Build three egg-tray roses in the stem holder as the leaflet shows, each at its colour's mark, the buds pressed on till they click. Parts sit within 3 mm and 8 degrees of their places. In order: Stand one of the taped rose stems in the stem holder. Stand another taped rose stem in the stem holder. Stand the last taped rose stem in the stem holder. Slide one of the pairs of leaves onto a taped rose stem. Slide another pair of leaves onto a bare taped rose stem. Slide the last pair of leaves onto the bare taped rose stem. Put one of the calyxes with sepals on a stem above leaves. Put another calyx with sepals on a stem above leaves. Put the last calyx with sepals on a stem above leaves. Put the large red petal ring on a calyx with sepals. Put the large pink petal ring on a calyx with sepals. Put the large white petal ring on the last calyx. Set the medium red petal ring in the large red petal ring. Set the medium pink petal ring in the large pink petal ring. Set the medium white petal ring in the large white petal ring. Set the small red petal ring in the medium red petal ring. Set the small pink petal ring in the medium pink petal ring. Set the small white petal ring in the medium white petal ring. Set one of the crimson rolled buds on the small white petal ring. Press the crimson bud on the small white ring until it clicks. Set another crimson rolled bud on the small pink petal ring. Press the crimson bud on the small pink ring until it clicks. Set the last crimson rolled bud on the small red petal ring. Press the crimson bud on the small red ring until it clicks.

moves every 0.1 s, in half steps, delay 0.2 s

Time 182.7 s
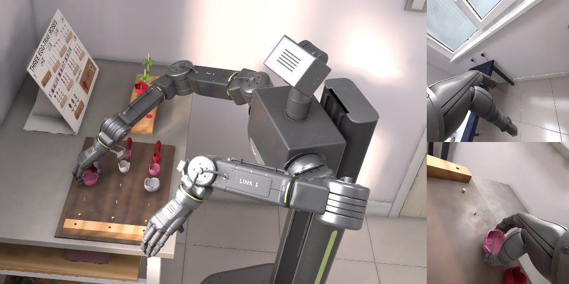C540 R432843596500600500409500459042t513511605i520566606m505565606r492533555l482533550e502783661 L496763470500600500580500560081t513510603i518411604m503410605r489410602l476412586e585710456

Rt500508499i499497499m500495499r499501498l500500499
R504496501t501509499r500500497l500500498
R502482500i499494499m500495499
R502466501r500500498l501500498
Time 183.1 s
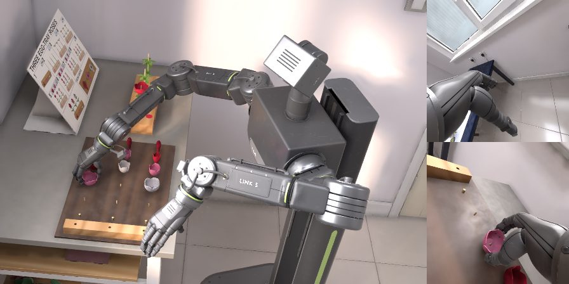C540 R432843596500600500409500459041t512512604i520565605m505565605r492534554l482533549e502783661 L496763470500600500580500560081t513510603i518411604m503410605r489410602l476412586e585710456

R504448507500502500500m500495499r500500498l501500498e499472513
R509438520500506500500t500507499r500500498
R516428547500510500500r500500498l500500498
R526424578500512498500
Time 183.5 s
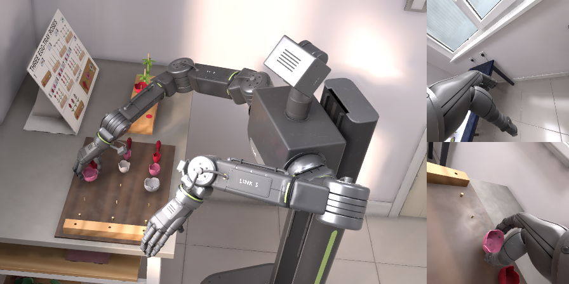C540 R432838596500600500409500459040t513511604i520564605m505564605r492534552l483533547e502781662 L496763470500600500580500560081t513510603i518411604m503410605r489410602l476412586e585710456

R532422601500514498500
R537424612500514500500i500496499r500501499l500501499
R538424616500516500500
R538424616500516500500
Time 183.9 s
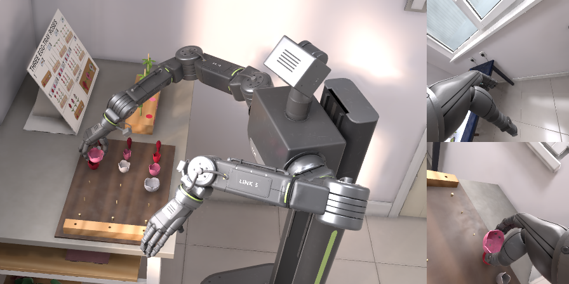C540 R436826608500600500406500466040t512511604i520563605m505564605r492534550l482533545e508774670 L496763470500600500580500560081t513510603i518411604m503410605r489410602l476412586e585710456

R538422616500516498500t500508500r499501499l500501499
R538422616500516498500
R538422616501516498500
R538424616502516500500
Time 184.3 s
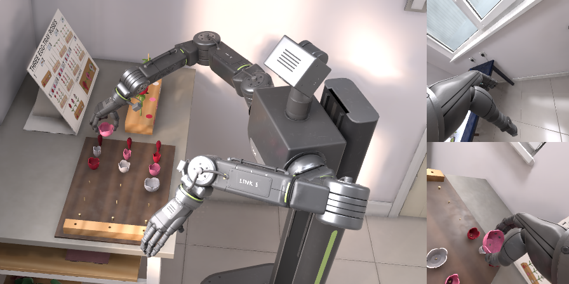C540 R442813627499600499403499474040t512511604i520563605m505563605r492535549l482535544e520765682 L496763470500600500580500560081t513510603i518411604m503410605r489410602l476412586e585710456

R538426616500516500500
R540428618500516500500
R541434620500516498500
R542444624500516498500e581476519
